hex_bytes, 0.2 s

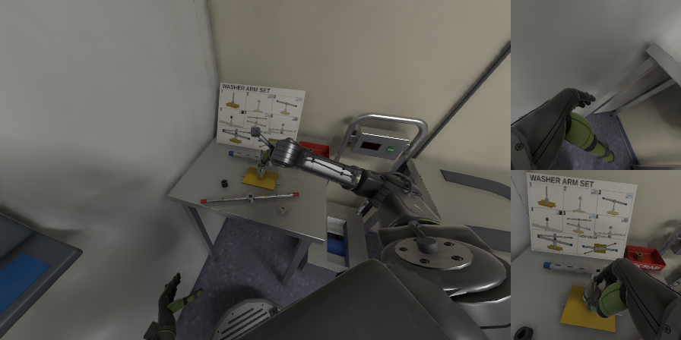R 28 459 499, -46 86 23, 46 1 89, 14, tips 16 26 125, 15 66 125, 7 45 64, -10 43 57, -21 41 52. L -244 729 138, 48 41 78, 88 -23 -42, 96, tips 15 12 123, 21 -106 124, 4 -106 125, -13 -107 122, -28 -104 102. Base. Head -24 45. Camera 1415, 0 71 70, 100 0 0

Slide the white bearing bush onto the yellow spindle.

7748008F1800800800FFF7EF7FE802800800800800800800800800800800800800800800800800800800000800800800800800800800800800800800800800800800800800800800800
